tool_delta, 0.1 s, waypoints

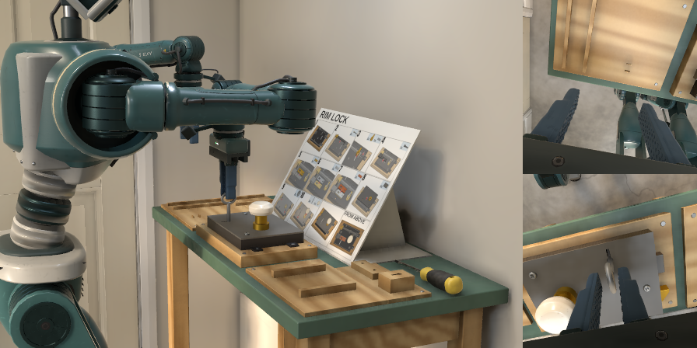R -70 370 1656, -1 100 1, -39 -1 92, 19. L -173 285 1891, 0 100 0, 38 0 -92, 66. Base. Camera 477, 0 20 98, 100 0 0

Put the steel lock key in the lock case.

R500493466 L500500500500500501500 B500500500
